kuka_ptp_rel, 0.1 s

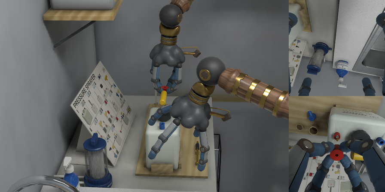R joints -5 87 -113 80 87 -63 9, 615 233 279, 6 6 -100, 21 97 7, 23, tips 0 -21 179, 21 0 179, 0 22 179, -22 0 179. L joints -49 -51 69 132 44 -81 -10, 403 543 268, 36 5 -93, -91 23 -34, 195, tips 0 110 179, 110 0 179, 0 -110 179, -110 0 179. Torso joints 637. Base. Camera -191 1672 1084, 47 -76 -45, -86 -52 -3

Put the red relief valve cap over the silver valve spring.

R: PTP_REL {A1 -1.02, A2 -1.07, A3 0.23, A4 -2.65, A5 1.12, A6 -1.18, A7 -1.69}
R: GRIP(8.8)
L: PTP_REL {A1 0.04, A2 0.00, A3 -0.04, A4 0.05, A5 -0.03, A6 0.00, A7 0.01}
